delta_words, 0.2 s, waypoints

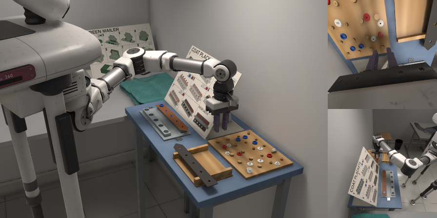R 204 657 1117, 0 100 -1, -90 -1 -44, 25. Camera 741, 0 46 89, 100 1 0

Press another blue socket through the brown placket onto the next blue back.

R right 59 away 1 cw 1
